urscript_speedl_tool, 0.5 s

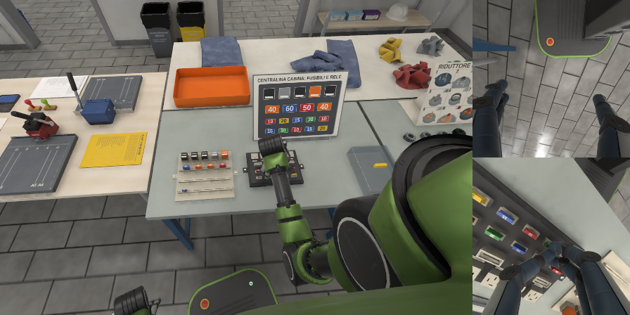R 133 802 456, -13 99 -9, -64 -15 -75, 0, tips 0 -3 142, 12 5 145, -12 -1 144. L -272 936 -67, -4 100 3, 24 4 -97, 126, tips 0 75 145, 12 -74 147, -12 -74 147. Base. Head -21 56. Camera 1656, 0 83 56, 100 0 0

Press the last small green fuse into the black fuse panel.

speedl(in_tool([-0.003, 0.001, -0.019, 0.00, 0.00, 0.00]), a=5) # right
rq_move(237) # right
set_thumb([0.000, -0.070, 0.034]) # right
set_index([0.000, 0.059, 0.024]) # right
set_middle([0.000, 0.064, 0.025]) # right
speedl(in_tool([0.000, -0.001, 0.000, 0.00, 0.00, 0.00]), a=5) # left
rq_move(0) # left
set_thumb([0.000, 0.000, 0.000]) # left
set_index([0.000, 0.000, 0.000]) # left
set_middle([0.000, 0.000, 0.000]) # left
set_base([0.000, 0.000, 0.000])
set_head([0.00, 0.00])
